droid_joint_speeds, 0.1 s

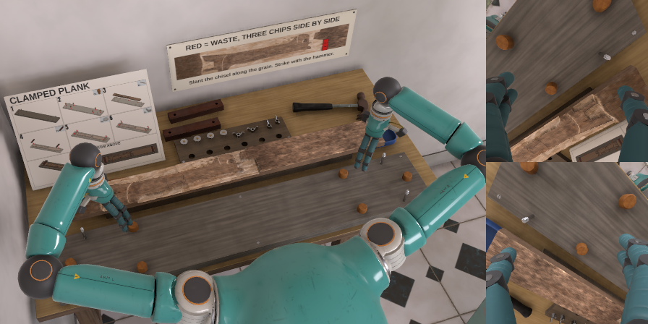R joints 115 104 -68 108 108 -99 -98, 452 -395 124, 0 1 -100, -66 75 1, 126, tips 0 -73 146, 12 71 147, -12 72 147. L joints 129 103 -84 107 -72 97 80, 459 392 121, -2 0 -100, 68 73 -1, 126, tips 0 74 145, 12 -72 146, -12 -72 147. Torso joints 327. Base. Camera -474 304 1376, 61 -20 -77, -30 -95 0

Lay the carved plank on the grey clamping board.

[0.60, -0.46, -0.73, -1.05, -0.19, -0.04, -1.91, 0.00, 0.000, 0.000, 0.000, 0.000, 0.000, 0.000, 0.000, 0.000, 0.000, 0.21, -0.48, -0.42, -1.12, -0.08, -0.01, -1.96, 0.00, 0.000, 0.000, 0.000, 0.000, 0.000, 0.000, 0.000, 0.000, 0.000, -0.003, 0.000, 0.000, 0.00]
